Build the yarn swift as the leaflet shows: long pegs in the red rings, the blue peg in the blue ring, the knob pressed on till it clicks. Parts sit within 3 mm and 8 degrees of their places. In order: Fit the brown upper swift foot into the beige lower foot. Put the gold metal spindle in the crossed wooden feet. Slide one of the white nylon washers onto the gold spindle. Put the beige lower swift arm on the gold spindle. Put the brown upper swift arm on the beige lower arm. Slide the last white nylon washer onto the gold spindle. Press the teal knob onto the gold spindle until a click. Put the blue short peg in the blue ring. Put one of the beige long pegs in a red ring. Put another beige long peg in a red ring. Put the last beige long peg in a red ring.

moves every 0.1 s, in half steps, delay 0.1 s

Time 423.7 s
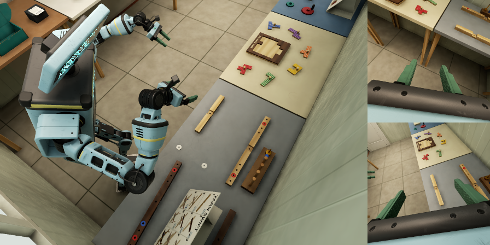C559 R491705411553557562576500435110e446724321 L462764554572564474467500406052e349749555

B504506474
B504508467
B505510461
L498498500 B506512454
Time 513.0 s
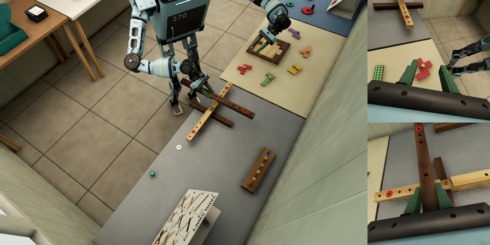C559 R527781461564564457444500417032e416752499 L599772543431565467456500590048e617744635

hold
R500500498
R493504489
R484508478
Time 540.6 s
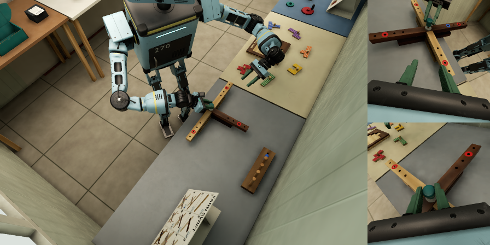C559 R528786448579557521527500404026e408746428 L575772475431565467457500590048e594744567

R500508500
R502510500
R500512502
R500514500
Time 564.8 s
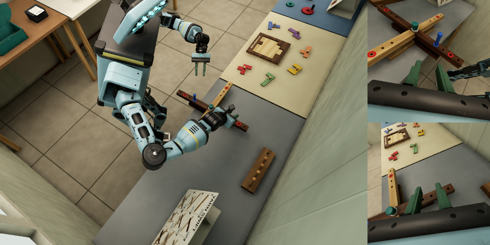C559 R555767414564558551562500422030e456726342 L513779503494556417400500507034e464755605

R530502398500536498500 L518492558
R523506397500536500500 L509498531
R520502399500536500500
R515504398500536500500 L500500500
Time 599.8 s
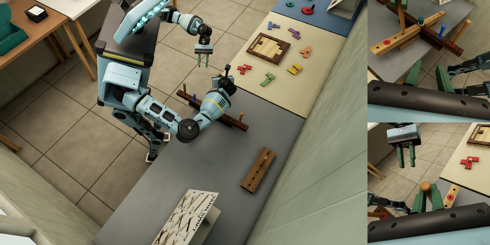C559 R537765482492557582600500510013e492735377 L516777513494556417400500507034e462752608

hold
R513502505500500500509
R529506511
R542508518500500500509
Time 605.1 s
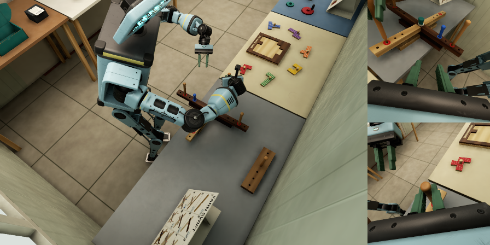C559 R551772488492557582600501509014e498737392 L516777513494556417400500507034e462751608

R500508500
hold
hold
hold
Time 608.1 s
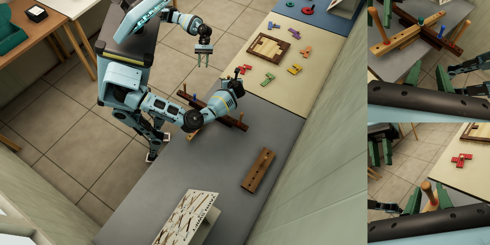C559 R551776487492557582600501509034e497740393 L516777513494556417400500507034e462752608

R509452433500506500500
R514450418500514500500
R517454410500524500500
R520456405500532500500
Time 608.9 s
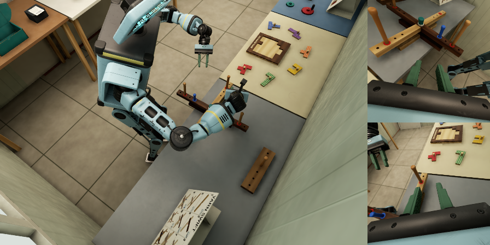C559 R558758451519557580597500477034e485730365 L516777513494556417400500507034e462751608

R524468399500534500500
R523480397500534500500
R523488395500536498500
R523496393500536500500
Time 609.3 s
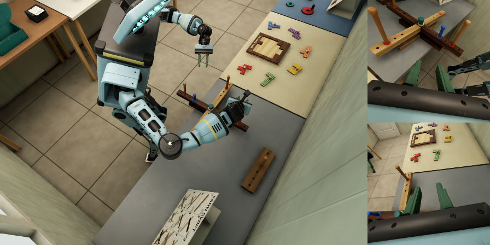C559 R563752429539557572588500453034e475724354 L516777513494556417400500507034e462751608

R521504391500536500500
R521510391500536500500
R521518391500536500500
R521526395498536500500e468490481
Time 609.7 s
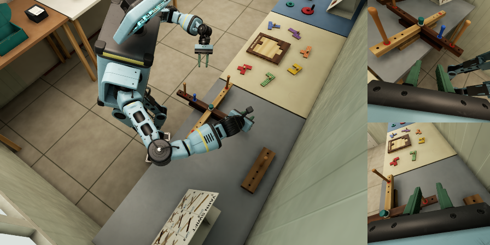C559 R568753405557557559572500431034e465722346 L516777513494556417400500507034e462751608

R521534393498536500500e472492485
R519534397500534500500e477498488
R517542398500534500500
R518542400500534500500
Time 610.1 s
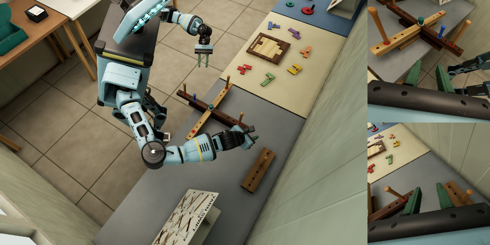C559 R572760383570557543552500414034e459721343 L516777513494556417400500507034e462751608

R518540404500532500500
R516536418500526500500
R511528434500522500500
R506518457500516500500
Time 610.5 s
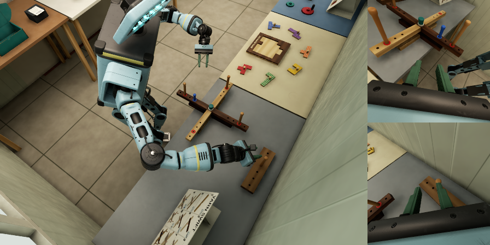C559 R576768364578557526532500405034e457723342 L516777513494556417400500507034e462751608

R502508480
hold
hold
hold
hold
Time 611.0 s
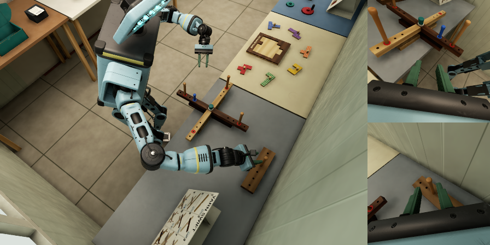C559 R576770359579557522527500404034e457724343 L516777513494556417400500507034e462751608

R511516505498500500497
R523532508498500500496
R533550511500500500500
R539556510
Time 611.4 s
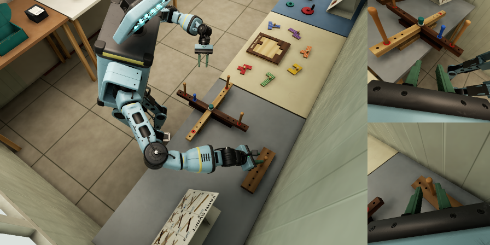C559 R579774361579557522527499404030e460725344 L516777513494556417400500507034e462751608

R541556512
R541546510
R533534509
R523522506
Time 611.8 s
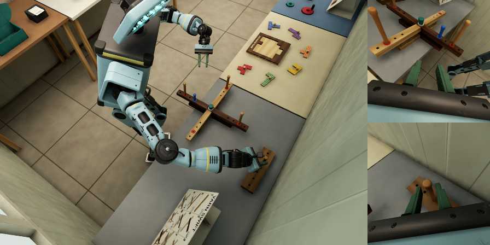C559 R589786363579557522527500404030e471734354 L516777513494556417400500507034e462751608

R510510501
R504504500
hold
hold
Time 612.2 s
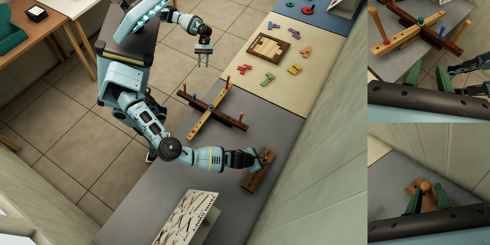C559 R590788363579557522527500404030e473736356 L516777513494556417400500507034e462751608

R500500502500500500470
hold
hold
hold
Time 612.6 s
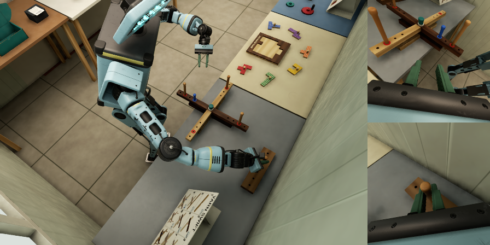C559 R590788364579557522527500404013e473736356 L516777513494556417400500507034e462751608

hold
hold
R500476500
R496454502500498500500
R484444516500492500500
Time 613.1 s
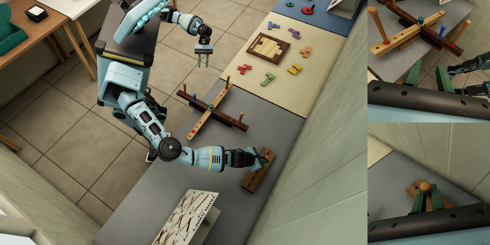C559 R590784364579557522527500404013e472735355 L516777513494556417400500507034e462751608

R468452536500482500500
R453466551500472500500
R440478565500466500500
R435488569500464500500e463492476
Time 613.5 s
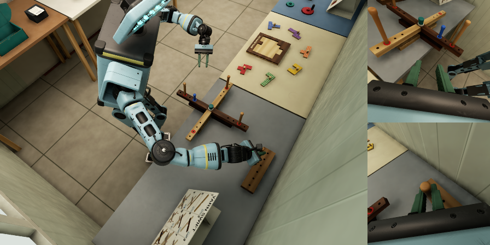C559 R581775374574557536544499410013e464730348 L516777513494556417400500507034e462751608

R435486569502464500500
R435488567502464500500
R440490563500466500500
R451490551500472500500
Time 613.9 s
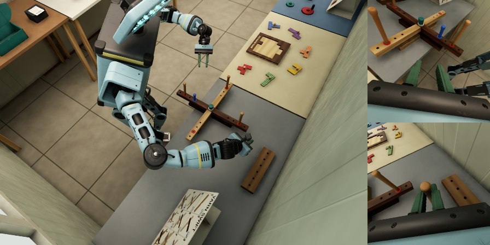C559 R568773386564557552563499423013e459728345 L516777513494556417400500507034e462751608

R464492538500480502500
R480498520502488502500
R495500507
hold
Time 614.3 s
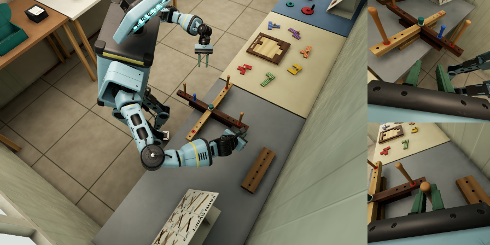C559 R562771393556557560573500432013e456728343 L516777513494556417400500507034e462751608

hold
B499500499
B492503493
B478508481
B464514469
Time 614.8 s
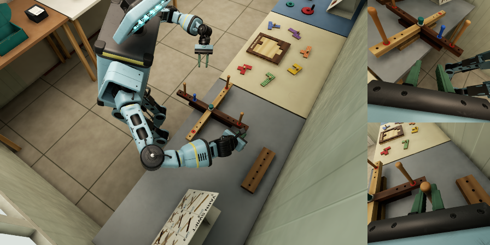C559 R561772392557557560572501431013e454728344 L516778512493556417400499508034e462751608

B454519460
B449521456
B450520456
B458517463
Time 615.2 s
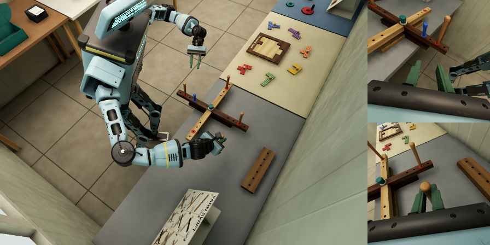C559 R532771386563557553564500423013e421728350 L501777511484556419402500519034e458751612

B469512473
B484506485
hold
hold
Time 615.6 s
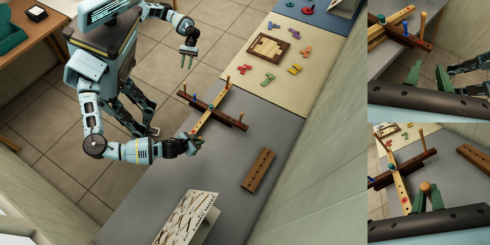C559 R509770384568557547557500418013e396728357 L489777511477556420404500527034e456751615

hold
hold
hold
hold
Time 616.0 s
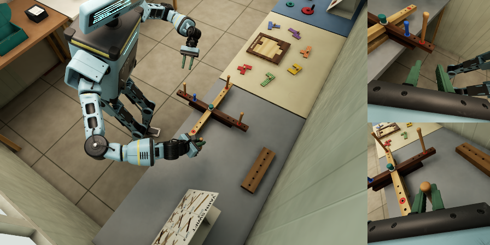C559 R511771384567557547557500418013e397728356 L490777510477556420404500527034e456751615

hold
hold
hold
R498496502
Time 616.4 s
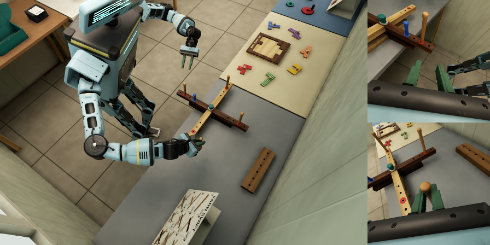C559 R511771384567557547557500418013e397728356 L490777510477556420404500527034e456751615

R490484515500492500500
R477470533500484500500
R465454552500476500500
R455448569500470500500
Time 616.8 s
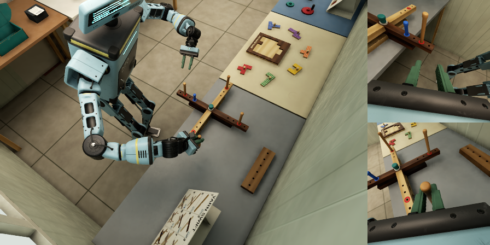C559 R508768387565557551562500421013e396727356 L490777510477556420404500527034e456751615

R448458578500466500500
R444478580500462500500
R446504580500462500500
R450522576500464500500
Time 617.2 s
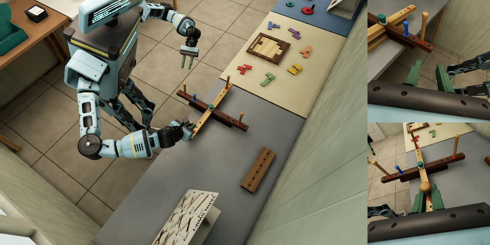C559 R496759405548557567581499442013e393725355 L490777510477556420404500527034e456751615

R456528563502472500500
R467528548502478500500
R482516524500488500500
R495506507
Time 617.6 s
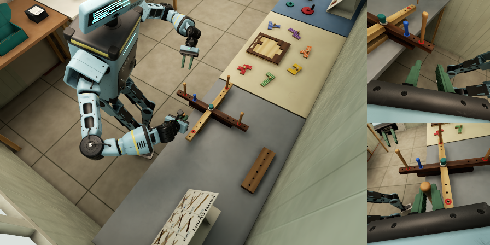C559 R488765416536556575590499457013e394728356 L490777510477556420404500527034e456751615

hold
hold
R500500500
R504500500500500500509
R519502492
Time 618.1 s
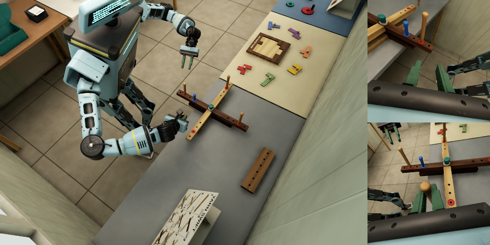C559 R487765417534556575591500459013e394728356 L490777510477556420404500527034e456751615

R539506486500500502509
R552508480500500502509
R556510480e550508515
R543516483500500500509
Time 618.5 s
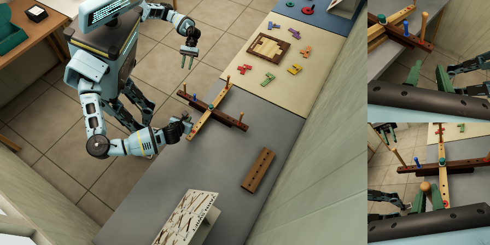C559 R494766415533557575591501459014e400731358 L490777510477556420404500527034e456751615

R523520492
R508514497
R502506498
hold
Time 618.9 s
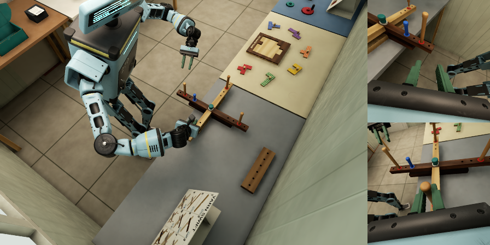C559 R500770413533557576591501459014e406732360 L490777510477556420404500527034e456752615

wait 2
R500500500
R500502498
R502506498
R502510500
hold
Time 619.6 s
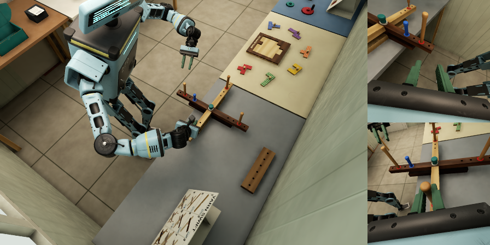C559 R500771412533557575591501459014e406733360 L490777510477556420404500527034e456751615

hold
hold
R498502500
R500506500
R500508500
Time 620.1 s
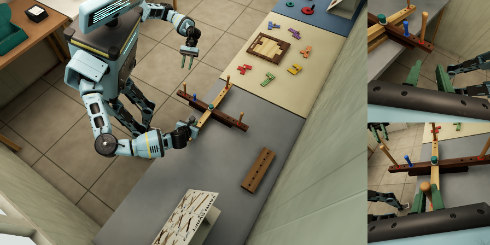C559 R500772412533557575591501459014e406733360 L490777510477556420404500527034e456752615

R500508500
R500506500
hold
hold
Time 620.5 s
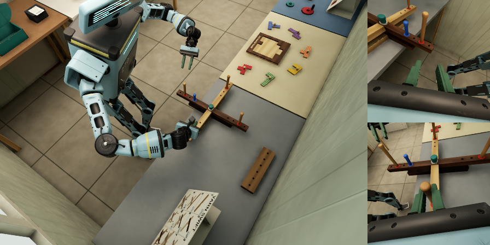C559 R500773412533557575591500459014e406734360 L490777510477556420404500527034e456752615

hold
R500502500
R500506500
R500510500
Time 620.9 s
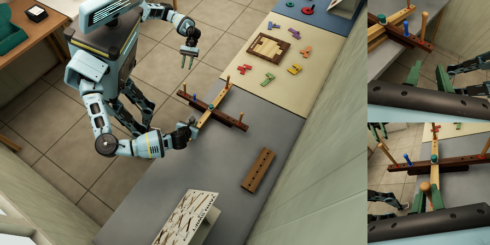C559 R500773412533557575591501459014e406734360 L490777510477556420404500527034e456752615

R500510500
R500510500
R500510500
R500510500
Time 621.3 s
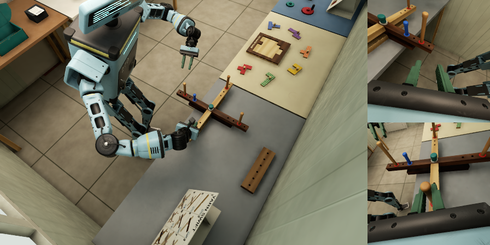C559 R500775412533557575591501459014e406735361 L490777510477556420404500527034e456752615

R500508500
R500506500
R500504500
hold
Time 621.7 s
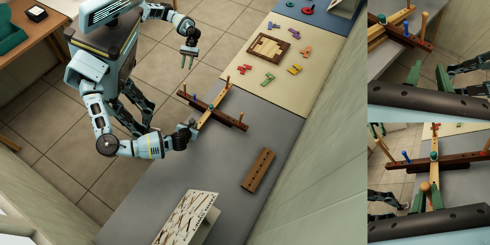C559 R501777412533557575591501459014e406735361 L490777510477556420404500527034e456752615

hold
hold
R500500500498500500510
R500500500498500500503
hold
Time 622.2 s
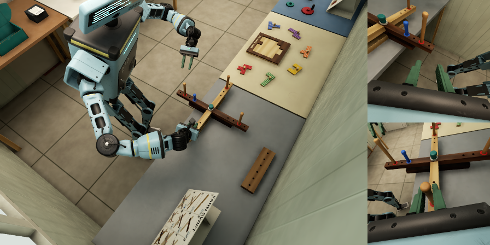C559 R501777412533557575591500459023e406735361 L490777510477556420404500527034e456752615

hold
hold
hold
hold
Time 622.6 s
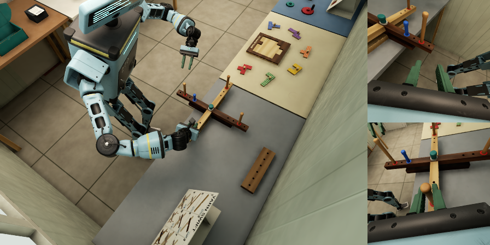C559 R501777412533557575591500459017e406735361 L490777510477556420404500527034e456752615

hold
R500500500500500500517
hold
hold
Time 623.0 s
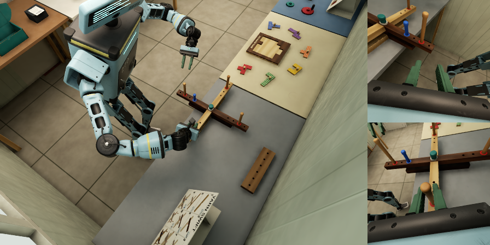C559 R501777412533557575591500459033e406735361 L490777510477556420404500527034e456752615

hold
R495492490
R489478475
R482460458
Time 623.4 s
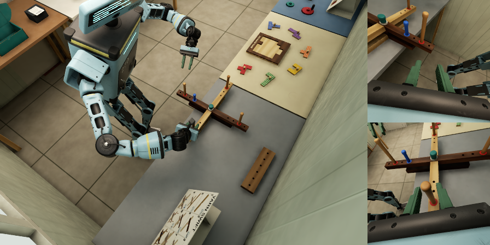C559 R499775410533557575591500459034e405734360 L490777510477556420404500527034e456752615

R474446442
R469438433
R466434427
R466436425
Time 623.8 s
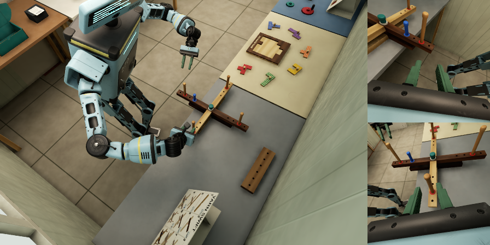C559 R493763396533557575591500459034e398728356 L490777510477556420404500527034e456752615

R468436427502500500500
R471444437
R477456450
R485472469
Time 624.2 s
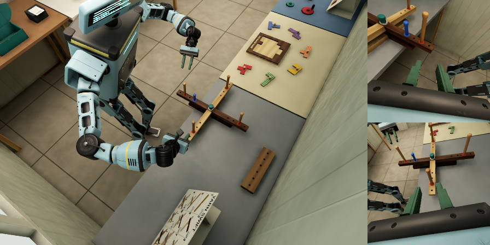C559 R487750382534557575591500459034e392722354 L490777510477556420404500527034e456752615

R495488486
hold
hold
hold
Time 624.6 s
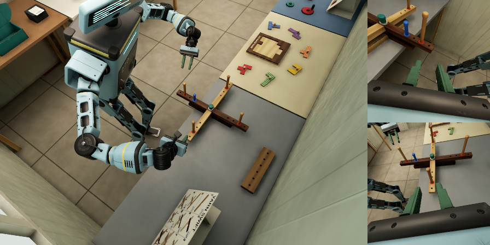C559 R486749380533557575591500459034e392722354 L490777510477556420404500527034e456752615

hold
hold
hold
hold
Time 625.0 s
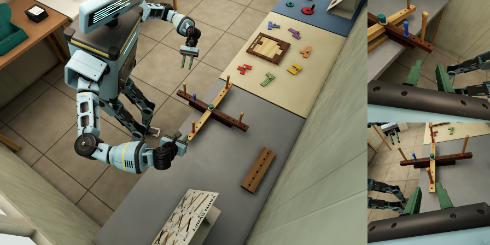C559 R486749380533557575591500459034e392722354 L490777510477556420404500527034e456752615

hold
hold
hold
hold
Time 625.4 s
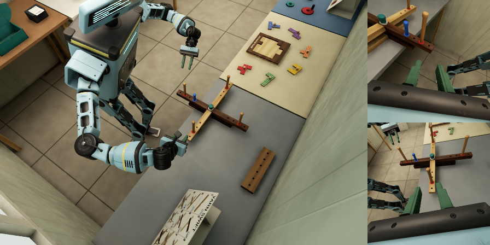C559 R486749380533557575591500459034e392722354 L490777510477556420404500527034e456752615

done
